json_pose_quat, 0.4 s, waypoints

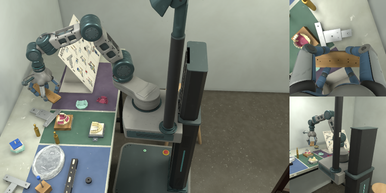R 587 31 113, 0 0 -100, 28 -96 0, 72, tips 0 -45 156, 44 0 157, 0 46 157, -46 0 157. Base. Camera -26 1115 1221, 6 -71 -70, -99 -10 2
{"arm": {"position": [0.587, 0.031, 0.113], "rotation": [0.002, -0.990, -0.141, 0.000], "gripper": 0.072, "thumb": [0.000, -0.045, 0.156], "index": [0.044, 0.000, 0.157], "middle": [0.000, 0.046, 0.157], "ring": [-0.046, 0.000, 0.157]}, "base": [0.000, 0.000, 0.000]}

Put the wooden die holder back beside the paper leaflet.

{"arm": {"position": [0.623, 0.000, 0.112], "rotation": [0.002, -0.995, 0.101, -0.003], "gripper": 0.057, "thumb": [0.000, -0.023, 0.150], "index": [0.012, -0.001, 0.145], "middle": [-0.003, 0.012, 0.145], "ring": [-0.012, -0.001, 0.145]}}
